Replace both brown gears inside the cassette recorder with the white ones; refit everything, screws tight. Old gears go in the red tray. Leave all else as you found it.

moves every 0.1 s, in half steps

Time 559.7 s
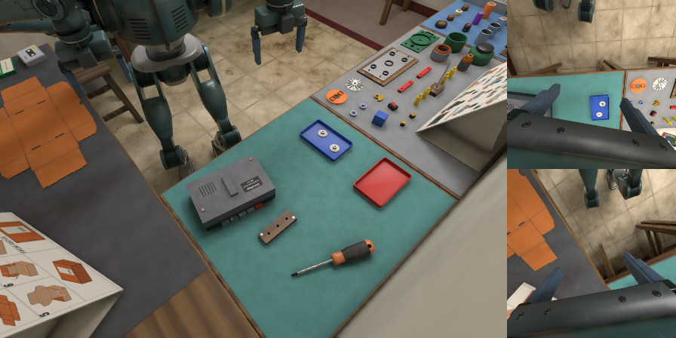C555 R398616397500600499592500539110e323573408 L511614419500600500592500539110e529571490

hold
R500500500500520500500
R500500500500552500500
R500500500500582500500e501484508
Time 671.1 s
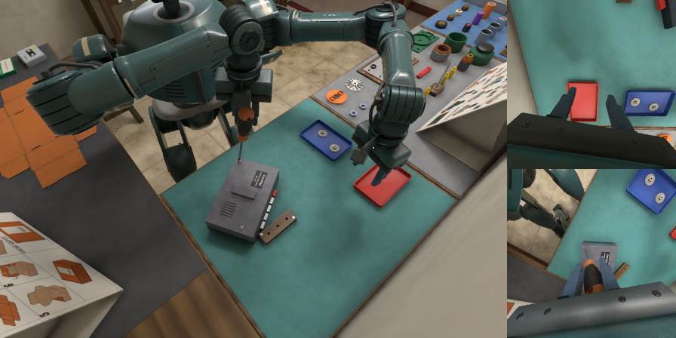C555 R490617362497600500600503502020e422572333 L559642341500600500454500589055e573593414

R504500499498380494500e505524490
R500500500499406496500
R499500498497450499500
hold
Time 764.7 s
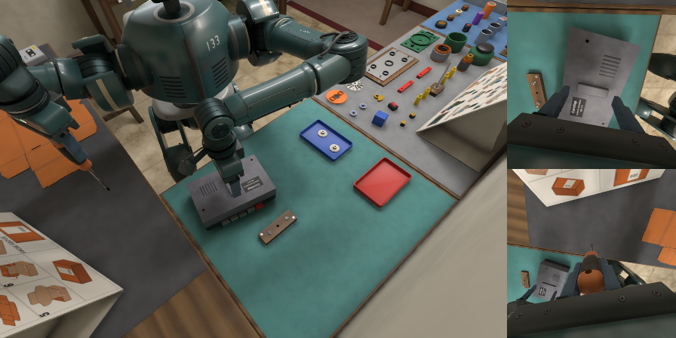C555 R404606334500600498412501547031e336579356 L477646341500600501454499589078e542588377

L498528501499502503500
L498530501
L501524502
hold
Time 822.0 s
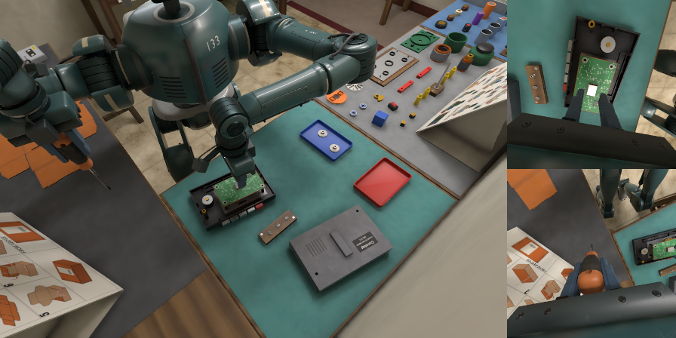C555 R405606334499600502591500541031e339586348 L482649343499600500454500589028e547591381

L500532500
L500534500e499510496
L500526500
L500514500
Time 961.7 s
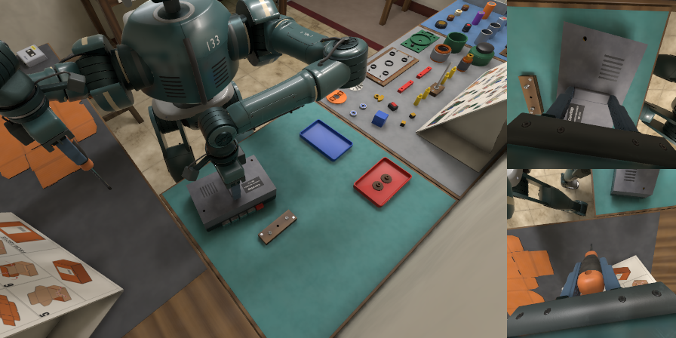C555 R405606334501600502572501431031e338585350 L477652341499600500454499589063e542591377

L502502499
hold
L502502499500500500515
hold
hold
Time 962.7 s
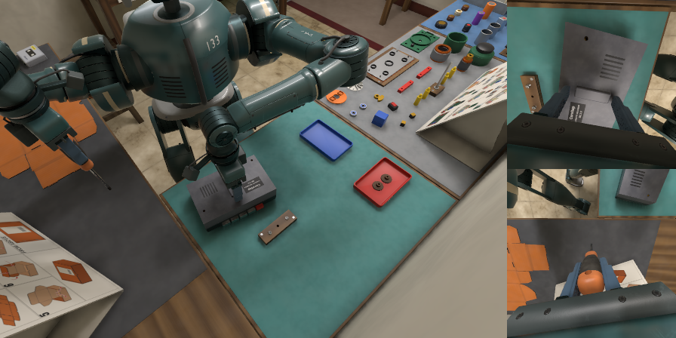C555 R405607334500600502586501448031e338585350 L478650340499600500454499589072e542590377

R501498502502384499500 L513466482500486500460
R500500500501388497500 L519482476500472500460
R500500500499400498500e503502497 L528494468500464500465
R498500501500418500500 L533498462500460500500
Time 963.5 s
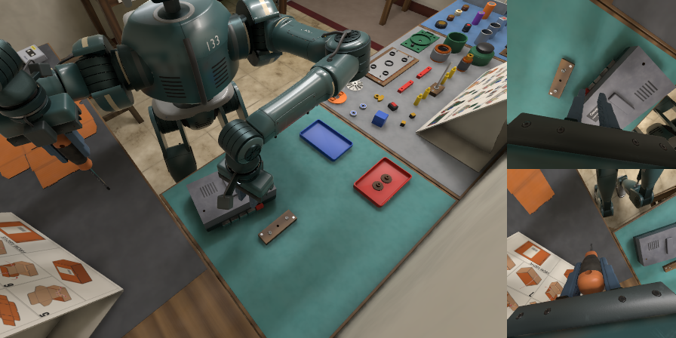C555 R405607334498600502594501535031e339586348 L490646326499600500417499556024e543588378

L534502459500460500500
L536502459500460500500
L535500457499460498500
L534500459499462498500
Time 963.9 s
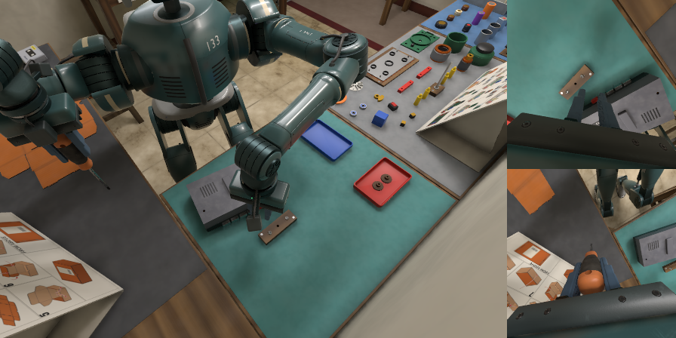C555 R405607334498600502594501535031e339586348 L497647317499600500405499530024e542589377

L526500467500468500500
L519500478500478500500
L510498488
L505500496497496499500
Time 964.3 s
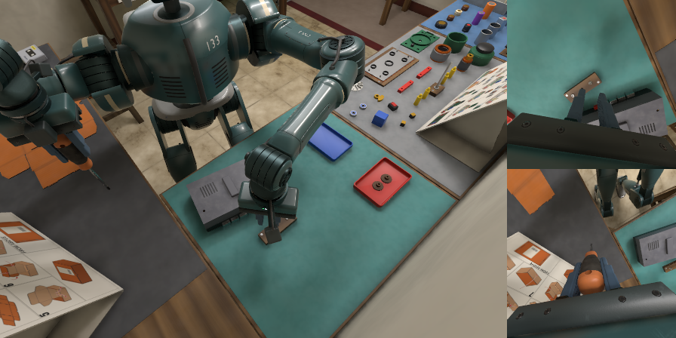C555 R405607334498600502594501535031e339586348 L501647313499600500401499517024e541589376

L500500500
L500500500500500500500
hold
hold
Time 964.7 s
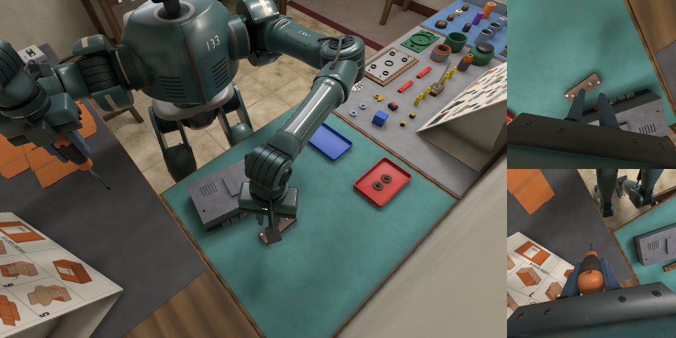C555 R405607334498600502594501535031e339586348 L501647313499600500401499516024e541589376

L500508500500506500500
L501518502500510500500
L503540501500508500500
L502556499
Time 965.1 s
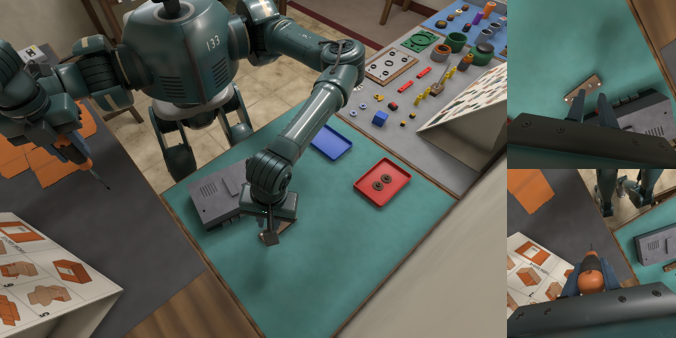C555 R405607334498600502594501535031e339586348 L501652313499600500402499521024e541591376

L500562500
L498554501
L500542500
L500528500
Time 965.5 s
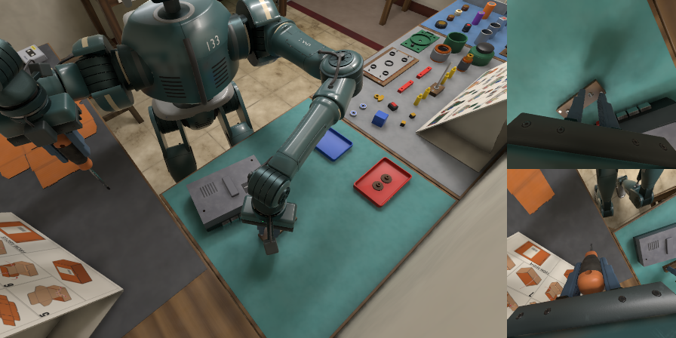C555 R405607334498600502594501535031e339586348 L501663313499600500402499521024e541597375

L500514500
hold
hold
L500500500500500500487
hold
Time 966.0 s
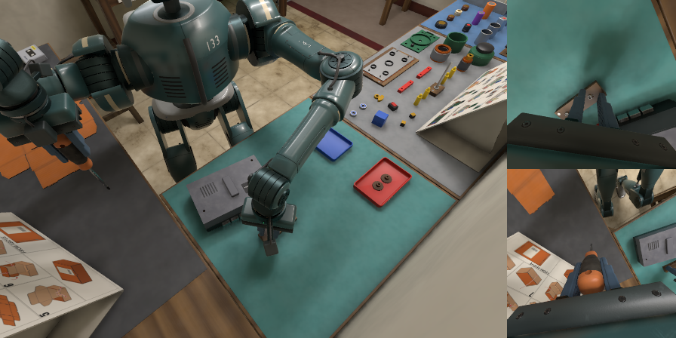C555 R405607334498600502594501535031e339586348 L501664313500600500402500521018e541598375

hold
L500500500
hold
hold
L500500500500500500489
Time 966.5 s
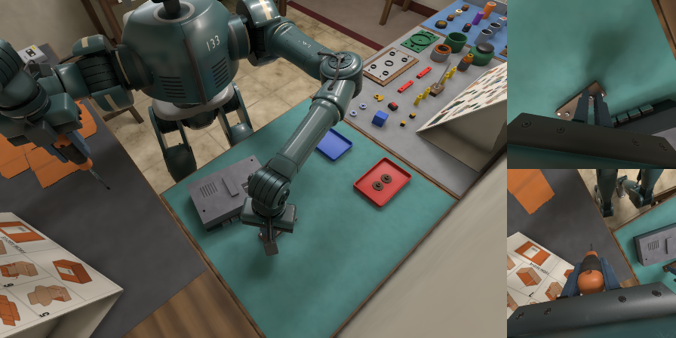C555 R405607334498600502594501535031e339586348 L501664313499600500402499521011e541598375

hold
hold
hold
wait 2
L500500500500500500510
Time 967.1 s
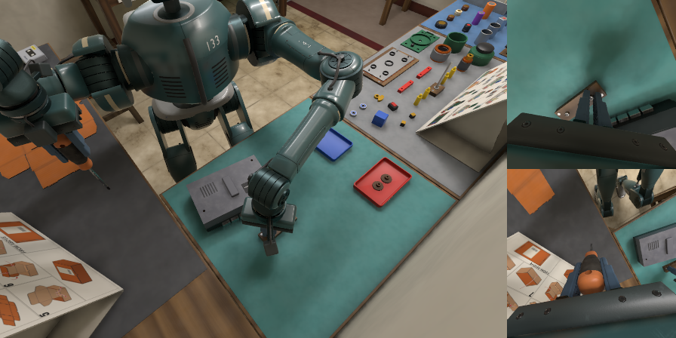C555 R405607334498600502594501535031e339586348 L501664313499600500402499521008e541598375

L500500500500500500505
hold
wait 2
L498498501
L496496501
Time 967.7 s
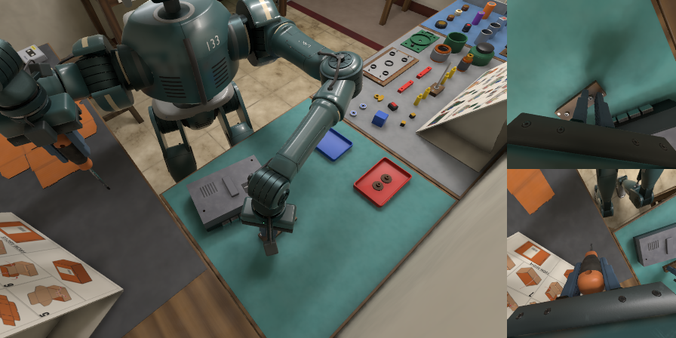C555 R405607334498600502594501535031e339586348 L501663313499600500402499521013e541598375

hold
hold
L500500500500500500487
hold
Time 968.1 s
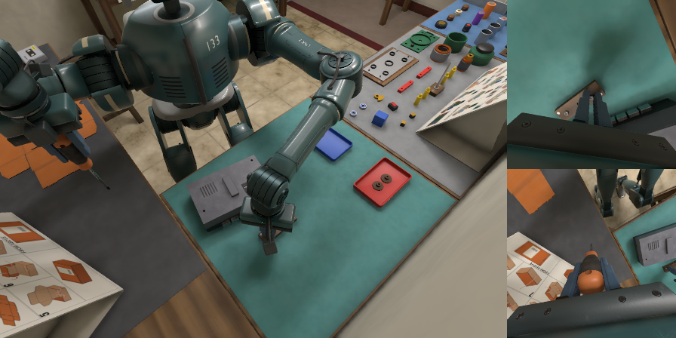C555 R405607334498600502594501535031e339586348 L500663313500600500402500521008e541598375

hold
hold
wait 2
L500478500
L500454500
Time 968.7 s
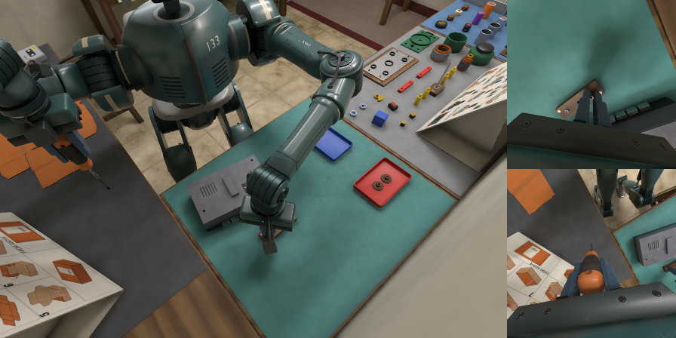C555 R405607334498600502594501535031e339586348 L500660313499600500402499521008e541597375

L496430501
L493422503500502500500e494456507
L481436507500512500500
L469458510500522500500
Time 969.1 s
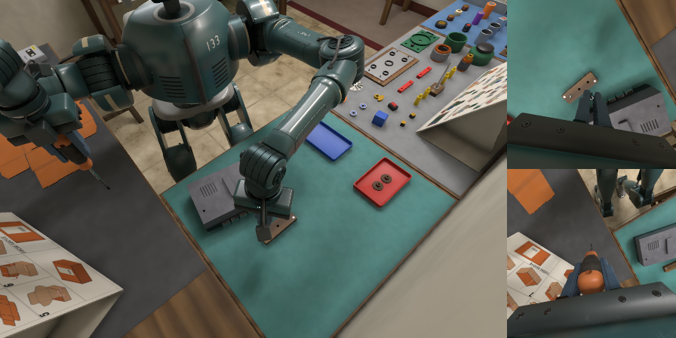C555 R405607334498600502594501535031e339586348 L497647314499600500404499527008e540589376

L456482513500532500500
L444492515500538500500
L439500519500540500500
L439500519500540500500
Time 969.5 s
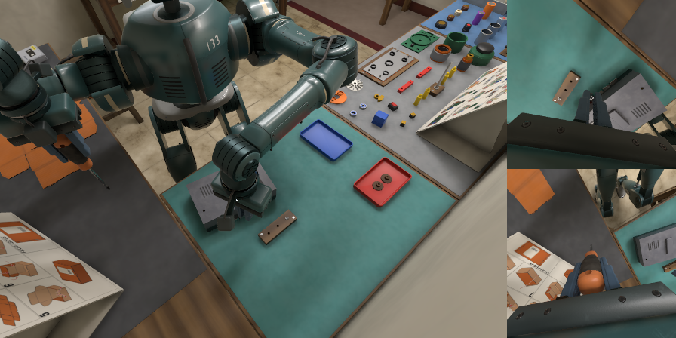C555 R405607334498600502594501535031e339586348 L486645317499600500414500551008e536588374

L438500517500540500500
L438500517500540500500
L438502517501540502500
L439500519501540502500
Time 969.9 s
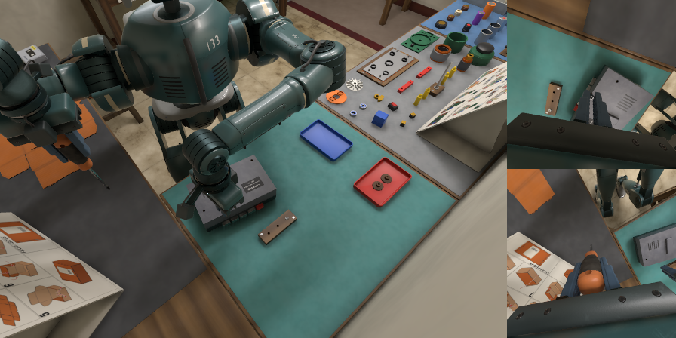C555 R405607334498600502594501535031e339586348 L473645321499600500432499574008e530588371

L439500519500540500500
L443500518500538500500
L457504512500528500500
L472510506500518500500
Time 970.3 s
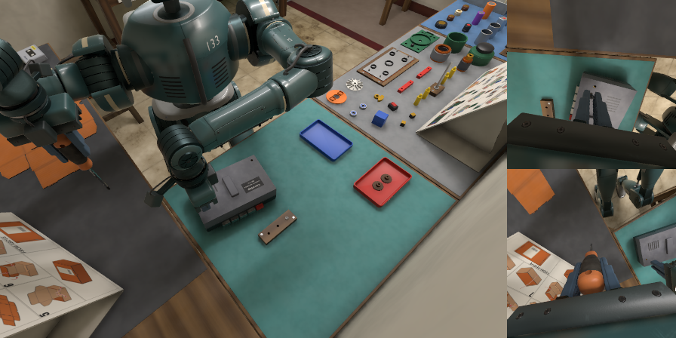C555 R405607334498600502594501535031e339586348 L463645324499600500452499587008e523589369

L486522503
L494532502
L498524501
L500510500500502500500
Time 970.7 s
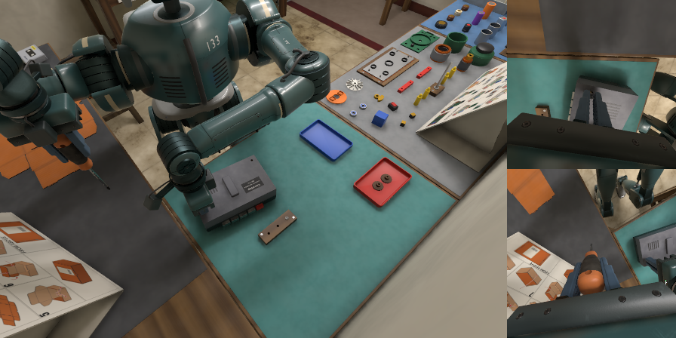C555 R405607334498600502594501535031e339586348 L461650324499600500453499588008e522591368

hold
L502500499500500500500
hold
hold
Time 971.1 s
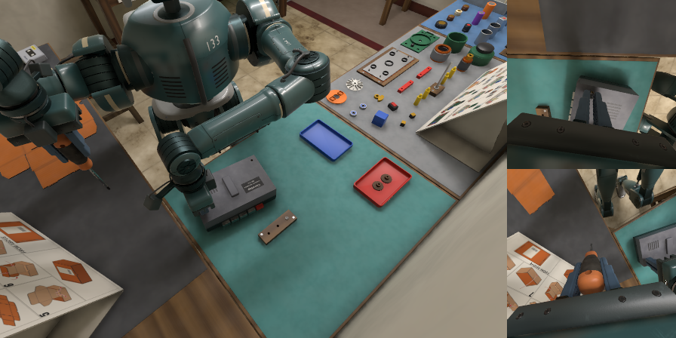C555 R405607334498600502594501535031e339586348 L462650324499600500454499589008e522591368

L500500500501500497500
L500500500502500495500
L500500500503500492500
L500500500503500492500
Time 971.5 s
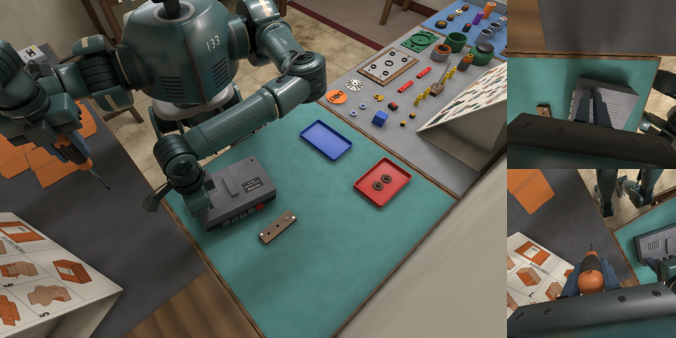C555 R405607334498600502594501535031e339586348 L462650324503600502454499589008e520591367

L500500500502500493500
L500500500502500495500
L500500500504500494500
L500500500503500492500
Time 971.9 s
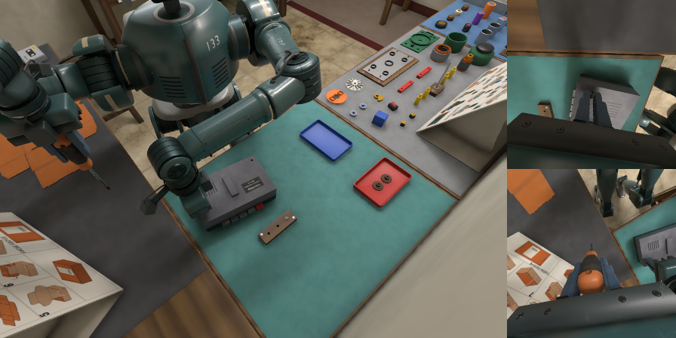C555 R405607334498600502594501535031e339586348 L462650324508600505454499589008e517591367

L500500500503500492500
L500500500503500492500
L500500500504500494500
L498500501504500494500
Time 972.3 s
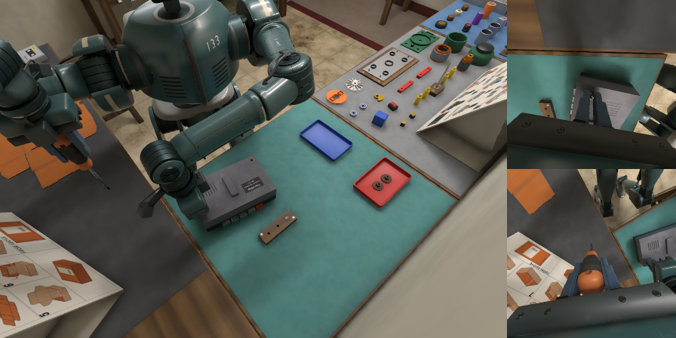C555 R405607334498600502594501535031e339586348 L461650324512599507454499589008e514591366

L500500500503500492500
L500500500503500492500
L500500500502500493500
L500500500502500495500
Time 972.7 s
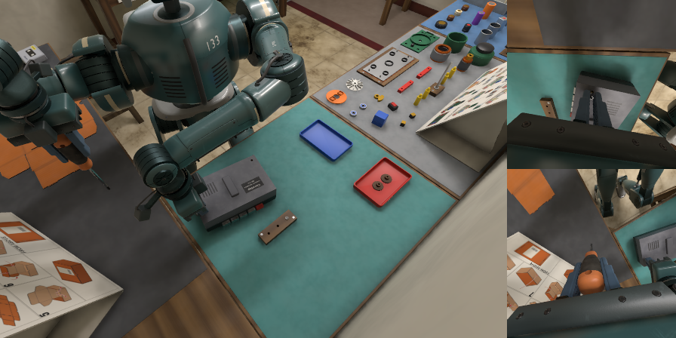C555 R405607334498600502594501535031e339586348 L462650324518598509454500589008e510591366

hold
hold
hold
L499502503
L499504503501500497500
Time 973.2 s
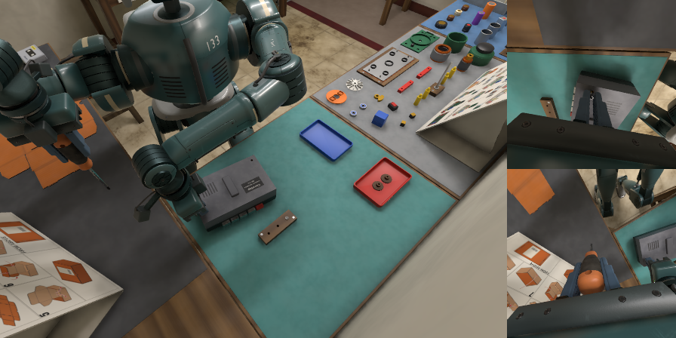C555 R405607334498600502594501535031e339586348 L461650324518598510454500589008e509591366

L499504503
hold
hold
hold
L500504500
